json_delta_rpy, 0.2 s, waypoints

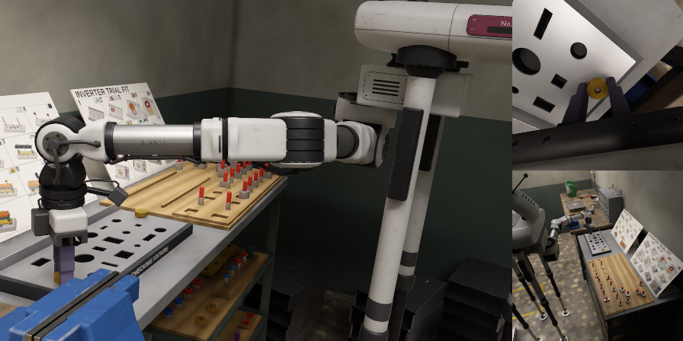R 551 571 903, 0 0 -100, -86 51 0, 28. Camera -31 1107 1294, 42 -87 -25, -89 -45 9

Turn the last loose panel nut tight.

{"arm": {"position": {"x": -0.2, "y": 2.0, "z": 0.0}, "rotation": {"roll": 0.1, "pitch": -0.5, "yaw": -27.0}, "grip": 0.00}}
